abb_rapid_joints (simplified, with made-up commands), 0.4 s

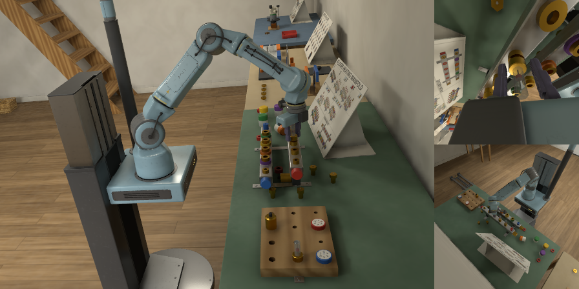R joints -24 40 -40 92 10 69 3, 602 -17 960, -1 0 -100, -74 -67 0, 37. Torso joints 488. Base. Camera 538 -1336 1591, -15 89 -44, 99 11 -11
MoveAbsJ [-23.7,39.9,-40.1,92.2,9.8,69.3,3.4], v10, fine, tool0;
g_MoveTo 36.5;
Set_torso [487.8];
Set_base [0.0,0.0,0.0];

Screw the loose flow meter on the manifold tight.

MoveAbsJ [-15.1,34.3,-24.2,95.7,0.0,63.1,-38.8], v200, fine, tool0;
